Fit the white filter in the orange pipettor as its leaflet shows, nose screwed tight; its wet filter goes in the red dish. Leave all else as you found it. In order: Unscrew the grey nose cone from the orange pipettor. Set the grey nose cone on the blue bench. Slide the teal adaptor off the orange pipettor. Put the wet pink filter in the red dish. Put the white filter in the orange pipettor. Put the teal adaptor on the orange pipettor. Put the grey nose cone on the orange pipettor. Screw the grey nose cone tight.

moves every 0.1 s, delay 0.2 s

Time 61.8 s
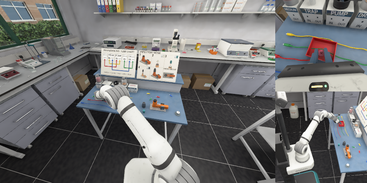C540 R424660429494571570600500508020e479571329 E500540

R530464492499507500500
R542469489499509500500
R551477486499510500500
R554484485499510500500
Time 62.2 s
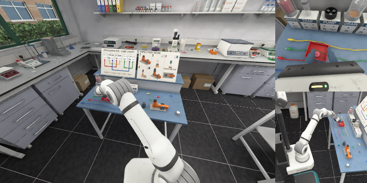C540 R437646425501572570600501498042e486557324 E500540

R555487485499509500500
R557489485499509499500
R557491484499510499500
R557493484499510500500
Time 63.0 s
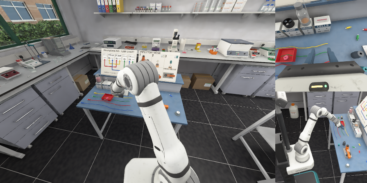C540 R485639411519573566596501471042e507535314 E500540

R557498484499509500500
R557499484499509500500
R556499484500510499500
R556500485500510499500
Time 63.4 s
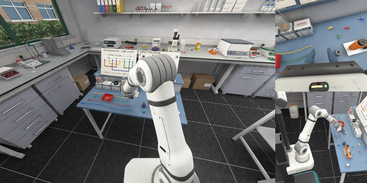C540 R506638405526574562592501460042e518529309 E500540

R556501485499510500500
R557502484499510500500
R557502484499510500500
R556503484499509500500
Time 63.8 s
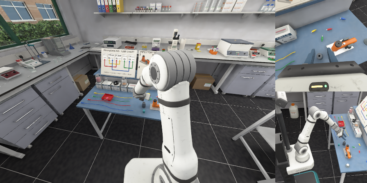C540 R533638397536574557584501446042e526525306 E500540

R556504484499509500500
R556505484500510499500
R555506484500510499500
R555508484499510500500
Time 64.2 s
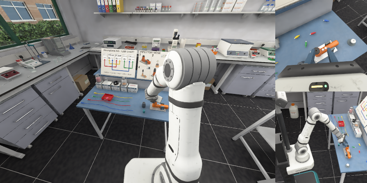C540 R554640391542574552577501436042e535524304 E500540

R555509485499509500500
R555511484499509500500
R554514485499510500500
R551519485500510500500
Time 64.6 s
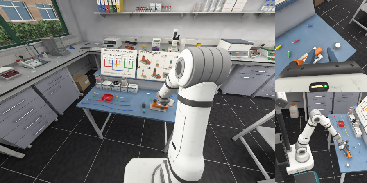C540 R577644384548575545568500426042e544524305 E500540

R545523487500509499500
R531523491499507499500
R516520495499504500500
R505511498500502500500
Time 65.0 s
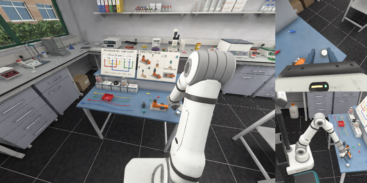C540 R596653379554576538558500418042e552528312 E500540

R501503499
hold
hold
R500508501
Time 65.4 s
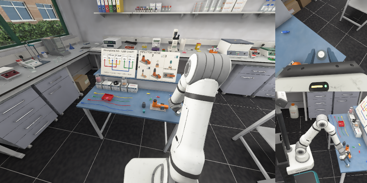C540 R597656378554576537556500417042e554530314 E500540

R500517501
R500520501
R499517500
R499509500
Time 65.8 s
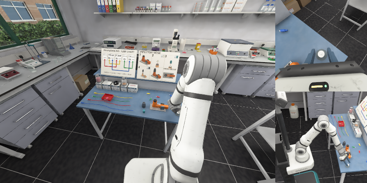C540 R597661378554576537556500417042e555533319 E500540

R500503500
hold
hold
R500500500500500500460
R500500500500500500460
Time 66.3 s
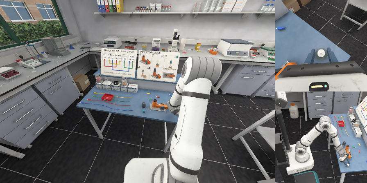C540 R597664379554575537556500417042e555535321 E500540

R500499500500500500460
hold
R500500500500500500467
hold
hold
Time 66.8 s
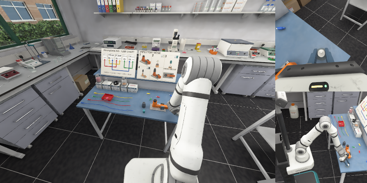C540 R597664379554575537556500417026e555535321 E500540

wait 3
R500492500
R498483501500499500500
R487473505500496500500
R474469510500492500500
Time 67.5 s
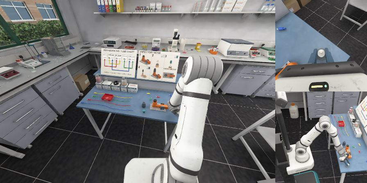C540 R596659379554575538557500418026e554533318 E500540

R462470515500490500500
R455474518500489500500
R452478520500489500500
R451480521500489500500
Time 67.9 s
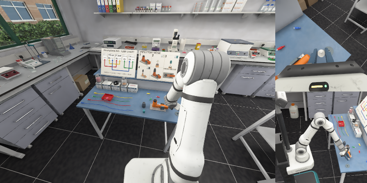C540 R582648384549575544567500426026e546526309 E500540

R449483521500489501500
R449485520500489501500
R449488520500489500500
R453492519501489500500
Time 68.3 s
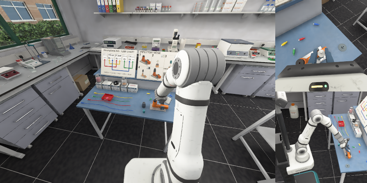C540 R558640394540576551579499439026e538524306 E500540

R467501513500492501500
R482507507500496501500
R494506503
hold
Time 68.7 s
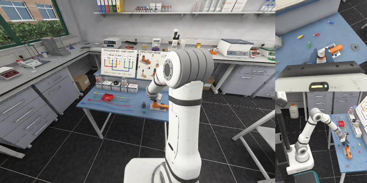C540 R546640399535576555584500446026e533526307 E500540

hold
hold
hold
R500501500
R500502499
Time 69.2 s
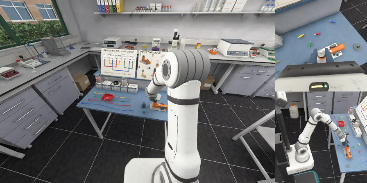C540 R546641400535576555585500447026e533526308 E500540

R500504499
R500505500
R500505500
R500505500
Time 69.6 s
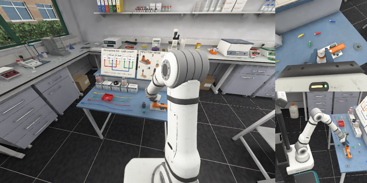C540 R546642400535576555585500447026e533526309 E500540

R500505499
R500505499
hold
hold
